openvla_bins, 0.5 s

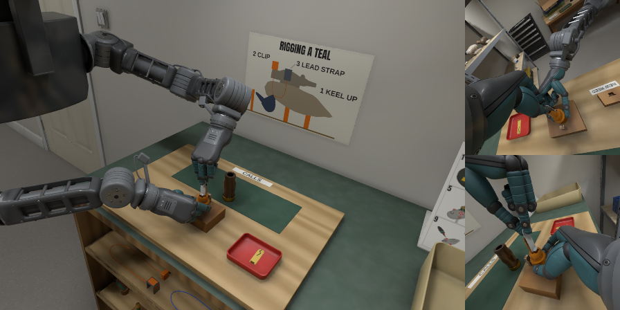R -85 133 832, 44 19 88, 81 35 -48, 14, tips 19 28 124, 17 68 125, 6 45 62, -10 43 56. L -73 62 786, -8 85 52, 43 -44 79, 0, tips 15 -40 125, 17 -50 125, 6 -45 63, -10 -43 56. Camera 614, 7 -86 -51

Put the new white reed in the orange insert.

128 128 128 128 128 128 0 128 128 128 128 128 128 128 128 128 128 128 128 128 128 128 128 138 132 0 128 128 128 128 128 128 128 128 128 128 128 128
